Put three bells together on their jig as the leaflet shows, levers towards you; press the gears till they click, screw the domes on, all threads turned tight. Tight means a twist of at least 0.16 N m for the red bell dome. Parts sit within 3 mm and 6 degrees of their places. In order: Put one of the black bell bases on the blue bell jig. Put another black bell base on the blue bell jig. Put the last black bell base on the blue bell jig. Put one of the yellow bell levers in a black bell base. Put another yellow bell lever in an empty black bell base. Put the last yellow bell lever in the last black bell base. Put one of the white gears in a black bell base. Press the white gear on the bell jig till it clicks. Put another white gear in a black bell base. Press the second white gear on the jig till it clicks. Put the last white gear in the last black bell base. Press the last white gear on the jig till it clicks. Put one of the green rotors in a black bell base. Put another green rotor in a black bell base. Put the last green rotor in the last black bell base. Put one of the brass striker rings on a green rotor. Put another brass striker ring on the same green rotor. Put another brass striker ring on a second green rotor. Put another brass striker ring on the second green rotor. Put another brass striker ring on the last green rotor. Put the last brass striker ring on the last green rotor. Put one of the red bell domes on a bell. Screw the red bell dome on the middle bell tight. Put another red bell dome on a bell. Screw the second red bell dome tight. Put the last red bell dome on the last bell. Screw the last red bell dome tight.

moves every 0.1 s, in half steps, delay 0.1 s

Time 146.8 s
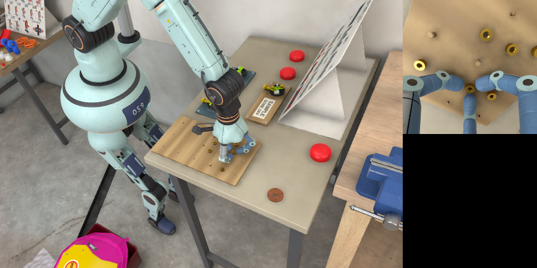C546 R495688406500600500549499587018t500483632i514508632m485508633e451559442

Ri496498500m504498500
R500502500t500504500i496498500m504497500
Rt500504500i496498500m504497500
Rt500500499i498499499m502499499
Rt500504496i493496494m507496494
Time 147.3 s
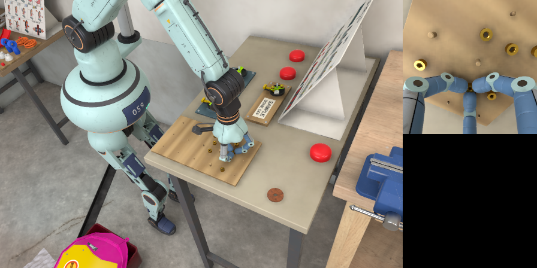C546 R495688406500600500549499587008t500488632i510506633m490506633e451558442

Rt500509493i487492489m513493489
Rt500511493i486492488m514492488
Rt500510493
hold
hold
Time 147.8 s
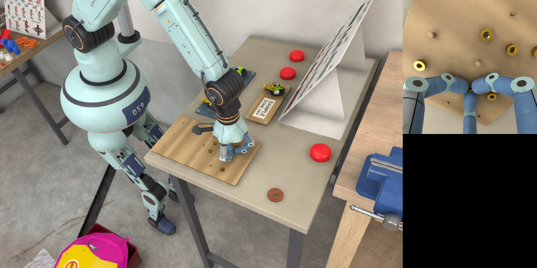C546 R495688406500600500549499587007t500489631i510506632m490506632e451559442

R500494500
R500484500
R501472503
R501464512
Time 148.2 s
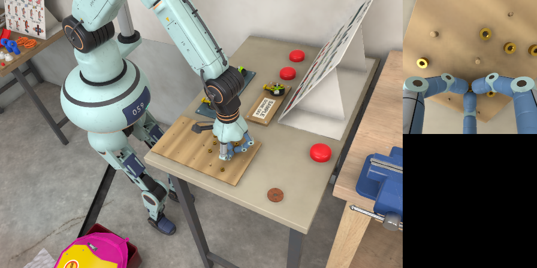C546 R495683407501600500549499587007t500489631i510506632m490506632e449557443

R502460541
R507458572
R511464596500502500500
R514470613
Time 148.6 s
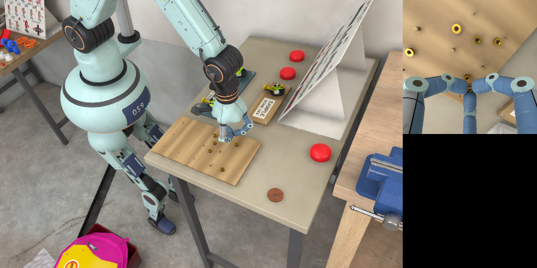C546 R497676420501600500550500587007t500489631i510506632m490506631e447548452

R514474622502502501500
R513478621
R513480621
R514482622
